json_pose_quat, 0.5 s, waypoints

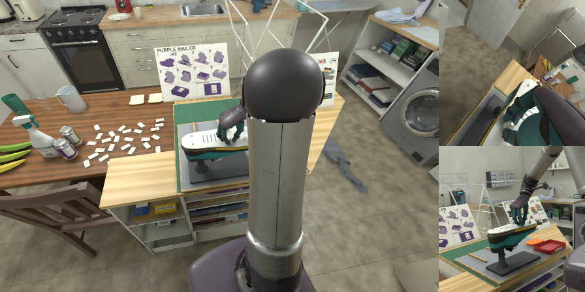R 461 -60 230, 0 -1 -100, 7 100 -1, 9, tips 14 34 125, 23 56 125, 6 60 125, -10 43 56, -22 41 51. Base. Camera 15 129 754, 62 -20 -76, -31 -95 0
{"arm": {"position": [0.461, -0.060, 0.230], "rotation": [0.002, 0.036, 0.999, -0.003], "gripper": 0.009, "thumb": [0.014, 0.034, 0.125], "index": [0.023, 0.056, 0.125], "middle": [0.006, 0.060, 0.125], "ring": [-0.010, 0.043, 0.056], "little": [-0.022, 0.041, 0.051]}, "base": [0.000, 0.000, 0.000]}

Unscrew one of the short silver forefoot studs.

{"arm": {"position": [0.463, -0.062, 0.230], "rotation": [-0.001, -0.438, 0.899, 0.002], "gripper": 0.000, "thumb": [0.011, 0.046, 0.121], "index": [0.023, 0.051, 0.124], "middle": [0.006, 0.053, 0.123], "ring": [-0.010, 0.044, 0.056]}}
